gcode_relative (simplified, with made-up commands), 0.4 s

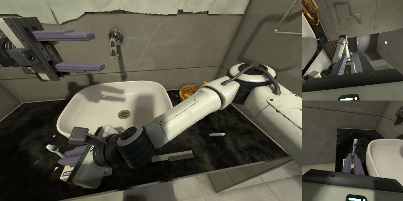R 293 239 856, 15 86 -49, 98 -17 0, 10. L 394 104 1124, -26 -96 4, -1 4 100, 50. Base. Head -4 40. Camera 155 -6 1185, 76 -5 -64, -7 -100 0

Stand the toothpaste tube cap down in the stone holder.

T1 G91 G1 X0.0 Y0.0 Z0.0 A0.0 B0.0 C0.0 S25.0
